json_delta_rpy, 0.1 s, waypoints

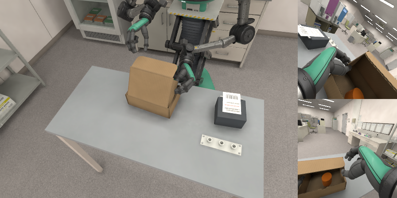R 499 -95 230, 57 32 -76, 78 -51 37, 40, tips 15 19 124, 24 75 125, 6 74 125, -10 40 66, -22 39 60. L 566 101 113, 89 -36 -26, -38 -93 -1, 0, tips 15 -39 124, 23 -53 125, 6 -53 126, -10 -43 56, -22 -42 51. Base. Camera 1054 270 747, -50 -32 -80, -43 90 -9

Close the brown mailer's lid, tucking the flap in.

{"right": {"position": {"x": 15.2, "y": 30.7, "z": 14.1}, "rotation": {"roll": -11.4, "pitch": 4.5, "yaw": 7.6}, "thumb": {"thumb_x": -0.5, "thumb_y": -0.6, "thumb_z": -0.1}, "index": {"index_x": 0.0, "index_y": 0.7, "index_z": 0.0}, "middle": {"middle_x": 0.0, "middle_y": 0.1, "middle_z": 0.0}, "ring": {"ring_x": -0.1, "ring_y": -0.7, "ring_z": -0.3}, "little": {"little_x": 0.4, "little_y": 0.0, "little_z": -0.4}}, "left": {"position": {"x": 0.6, "y": -0.5, "z": -4.9}, "rotation": {"roll": -0.1, "pitch": 0.9, "yaw": -0.2}, "thumb": {"thumb_x": -0.1, "thumb_y": -21.0, "thumb_z": -8.1}, "index": {"index_x": -2.1, "index_y": 10.3, "index_z": -4.4}, "middle": {"middle_x": -1.1, "middle_y": 15.8, "middle_z": -9.0}, "ring": {"ring_x": -0.2, "ring_y": 0.2, "ring_z": 0.0}, "little": {"little_x": 0.4, "little_y": 0.0, "little_z": 0.1}}, "base": {"forward": -0.2, "left": 0.2, "turn_left": 0.0}}
